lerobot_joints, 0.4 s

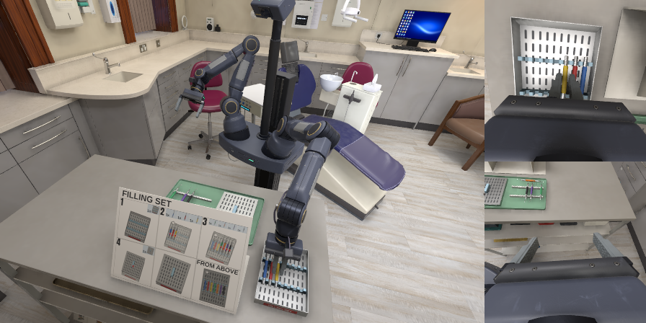R joints 39 -34 -6 141 42 43 75, 298 -302 234, 74 20 -64, 38 -91 15, 110. L joints 36 54 23 56 135 -53 17, 632 493 38, 27 11 -96, 40 -91 1, 14. Torso joints 536. Base. Camera 1024 601 758, -65 -47 -60, -61 79 5
{"right_j1.pos": 39.3, "right_j2.pos": -34.1, "right_j3.pos": -6.4, "right_j4.pos": 140.7, "right_j5.pos": 42.1, "right_j6.pos": 43.2, "right_j7.pos": 75.0, "right_grip.pos": 100, "left_j1.pos": 35.6, "left_j2.pos": 53.6, "left_j3.pos": 23.2, "left_j4.pos": 55.6, "left_j5.pos": 135.2, "left_j6.pos": -53.0, "left_j7.pos": 17.0, "left_grip.pos": 13, "t1.pos": 536.1, "forward.pos": 0.0, "left.pos": 0.0, "turn_left.pos": 0.0}

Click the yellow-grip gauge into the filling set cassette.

{"right_j1.pos": 39.3, "right_j2.pos": -34.2, "right_j3.pos": -6.5, "right_j4.pos": 140.7, "right_j5.pos": 42.1, "right_j6.pos": 43.3, "right_j7.pos": 75.0, "right_grip.pos": 100, "left_j1.pos": 35.6, "left_j2.pos": 53.4, "left_j3.pos": 23.3, "left_j4.pos": 55.7, "left_j5.pos": 135.2, "left_j6.pos": -53.1, "left_j7.pos": 17.0, "left_grip.pos": 0, "t1.pos": 536.2, "forward.pos": -0.1, "left.pos": 0.0, "turn_left.pos": 0.0}
